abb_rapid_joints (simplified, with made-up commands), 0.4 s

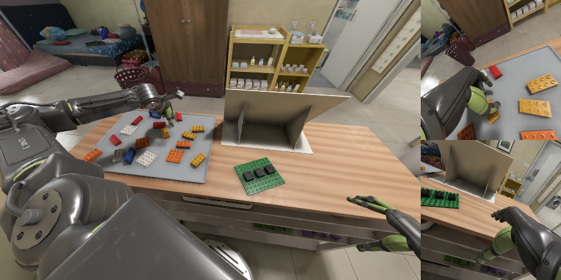R joints -13 57 12 132 -110 53 -166, 391 -241 72, 15 39 -91, 91 31 29, 96, tips 15 -12 123, 21 106 124, 4 106 125, -13 107 122, -28 104 102. L joints 112 92 -116 114 54 -66 75, 430 492 78, 9 -9 -99, -74 -68 0, 27, tips 16 -18 124, 15 -75 126, 7 -44 74, -10 -40 66, -21 -40 59. Torso joints 341. Base. Head 33 47. Camera 86 45 509, 57 38 -73, 55 -84 0
T_ROB_R: MoveAbsJ [-12.9,57.0,12.3,132.2,-110.0,52.9,-166.2], v10, fine, tool0;
T_ROB_R: g_MoveTo 96.0;
T_ROB_R: Set_thumb [15.0,-12.0,123.1];
T_ROB_R: Set_index [21.1,105.7,124.2];
T_ROB_R: Set_middle [4.0,106.3,125.3];
T_ROB_R: Set_ring [-12.5,106.7,121.6];
T_ROB_R: Set_little [-28.2,104.4,102.2];
T_ROB_L: MoveAbsJ [111.6,92.5,-116.5,113.6,53.9,-65.8,74.8], v10, fine, tool0;
T_ROB_L: g_MoveTo 26.8;
T_ROB_L: Set_thumb [15.7,-17.7,124.3];
T_ROB_L: Set_index [15.3,-75.3,125.6];
T_ROB_L: Set_middle [6.5,-43.6,74.2];
T_ROB_L: Set_ring [-10.2,-39.9,66.0];
T_ROB_L: Set_little [-21.3,-39.5,59.0];
Set_torso [340.6];
Set_base [0.0,0.0,0.0];
Set_head [33.4,46.9];

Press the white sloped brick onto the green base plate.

T_ROB_R: MoveAbsJ [-13.0,56.9,12.1,132.0,-110.1,52.7,-166.4], v10, fine, tool0;
T_ROB_L: MoveAbsJ [111.6,81.7,-120.3,104.4,52.0,-79.5,106.4], v150, fine, tool0;
T_ROB_L: g_MoveTo 26.3;
T_ROB_L: Set_thumb [16.1,-17.4,124.3];
T_ROB_L: Set_index [15.7,-75.2,125.7];
T_ROB_L: Set_middle [6.5,-43.5,73.4];
T_ROB_L: Set_ring [-10.3,-40.2,65.5];
T_ROB_L: Set_little [-20.9,-39.6,59.1];
Set_torso [342.3];
